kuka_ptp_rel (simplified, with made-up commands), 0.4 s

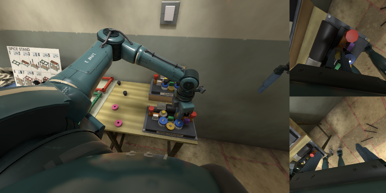R joints 105 31 -88 71 -81 104 -138, 547 -194 264, 0 0 -100, 0 -100 0, 110. L joints 102 28 -112 105 94 -68 26, 436 75 75, 5 -5 -100, -76 -66 -1, 18. Torso joints 347. Base. Camera 97 48 479, 59 42 -69, 58 -81 0

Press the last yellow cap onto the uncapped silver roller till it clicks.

L: PTP_REL {A1 0.99, A2 0.47, A3 0.80, A4 0.09, A5 1.23, A6 -1.21, A7 -0.34}
L: GRIP(32.8)
